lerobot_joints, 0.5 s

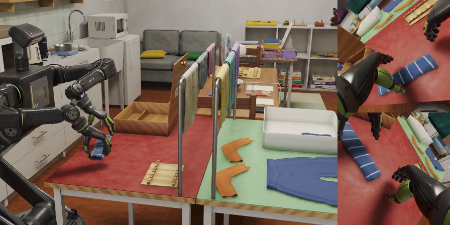R joints 96 66 -101 113 -95 48 -171, 471 -226 834, 0 0 -100, 76 65 0, 50, tips 15 14 125, 21 79 126, 4 80 125, -12 80 122, -27 82 109. L joints 101 5 -98 110 64 -96 117, 414 -53 857, 1 -1 -100, -98 -21 -1, 96, tips 19 8 125, 21 -106 124, 4 -107 125, -13 -108 122, -29 -108 100. Torso joints 288. Base. Camera 1137 -1747 1527, -22 93 -30, 97 22 -1
{"right_j1.pos": 96.4, "right_j2.pos": 66.2, "right_j3.pos": -100.8, "right_j4.pos": 113.3, "right_j5.pos": -94.9, "right_j6.pos": 47.9, "right_j7.pos": -171.2, "right_grip.pos": 52, "right_thumb_x.pos": 15.3, "right_thumb_y.pos": 14.1, "right_thumb_z.pos": 124.6, "right_index_x.pos": 21.0, "right_index_y.pos": 79.3, "right_index_z.pos": 125.5, "right_middle_x.pos": 4.0, "right_middle_y.pos": 79.6, "right_middle_z.pos": 125.3, "right_ring_x.pos": -12.4, "right_ring_y.pos": 80.1, "right_ring_z.pos": 121.5, "right_little_x.pos": -27.0, "right_little_y.pos": 82.2, "right_little_z.pos": 109.3, "left_j1.pos": 100.7, "left_j2.pos": 5.3, "left_j3.pos": -98.3, "left_j4.pos": 110.3, "left_j5.pos": 63.6, "left_j6.pos": -96.1, "left_j7.pos": 117.3, "left_grip.pos": 100, "left_thumb_x.pos": 19.1, "left_thumb_y.pos": 7.8, "left_thumb_z.pos": 124.6, "left_index_x.pos": 21.1, "left_index_y.pos": -105.9, "left_index_z.pos": 124.1, "left_middle_x.pos": 4.3, "left_middle_y.pos": -106.7, "left_middle_z.pos": 125.4, "left_ring_x.pos": -12.7, "left_ring_y.pos": -108.4, "left_ring_z.pos": 121.5, "left_little_x.pos": -29.4, "left_little_y.pos": -107.8, "left_little_z.pos": 99.7, "t1.pos": 288.3, "forward.pos": 0.0, "left.pos": 0.0, "turn_left.pos": 0.0}

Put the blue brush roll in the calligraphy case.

{"right_j1.pos": 96.4, "right_j2.pos": 66.2, "right_j3.pos": -100.8, "right_j4.pos": 113.3, "right_j5.pos": -94.9, "right_j6.pos": 47.9, "right_j7.pos": -171.2, "right_grip.pos": 52, "right_thumb_x.pos": 15.3, "right_thumb_y.pos": 13.7, "right_thumb_z.pos": 124.6, "right_index_x.pos": 21.0, "right_index_y.pos": 79.4, "right_index_z.pos": 125.5, "right_middle_x.pos": 4.0, "right_middle_y.pos": 80.0, "right_middle_z.pos": 125.3, "right_ring_x.pos": -12.5, "right_ring_y.pos": 80.4, "right_ring_z.pos": 121.5, "right_little_x.pos": -27.1, "right_little_y.pos": 82.9, "right_little_z.pos": 109.4, "left_j1.pos": 99.2, "left_j2.pos": 5.0, "left_j3.pos": -99.7, "left_j4.pos": 110.2, "left_j5.pos": 61.9, "left_j6.pos": -95.5, "left_j7.pos": 118.1, "left_grip.pos": 94, "left_thumb_x.pos": 14.7, "left_thumb_y.pos": 6.8, "left_thumb_z.pos": 124.4, "left_index_x.pos": 21.0, "left_index_y.pos": -100.9, "left_index_z.pos": 125.5, "left_middle_x.pos": 4.3, "left_middle_y.pos": -101.3, "left_middle_z.pos": 125.5, "left_ring_x.pos": -12.6, "left_ring_y.pos": -100.8, "left_ring_z.pos": 121.7, "left_little_x.pos": -27.6, "left_little_y.pos": -101.3, "left_little_z.pos": 103.6, "t1.pos": 288.2, "forward.pos": 0.0, "left.pos": 0.0, "turn_left.pos": 0.0}
